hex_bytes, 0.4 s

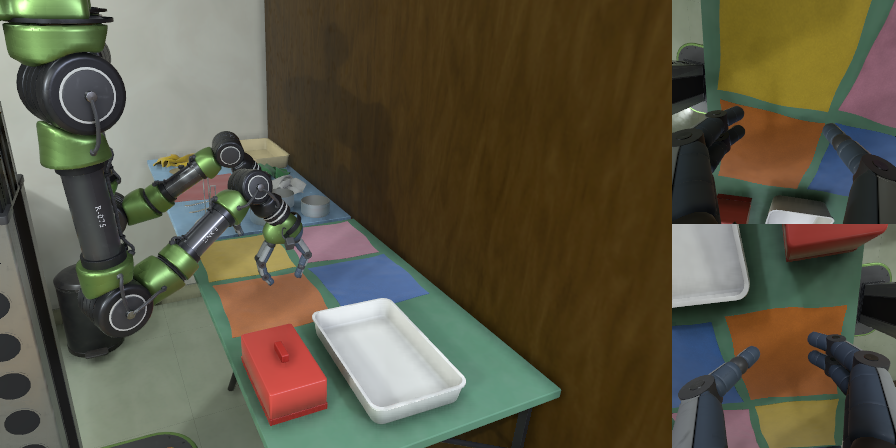R -106 591 1052, 0 100 0, -93 0 -37, 53, tips 0 -36 145, 12 34 146, -12 34 147. L -202 580 1303, 0 100 0, 86 0 51, 87, tips 0 53 146, 12 -51 147, -12 -51 147. Base. Camera 1523, 1 40 92, 100 -3 0

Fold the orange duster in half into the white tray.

7EC80391D7E08037E79528008008008008008008008008006D77BD9488087FD8718A880078D8008008717FF8008707FF800800800
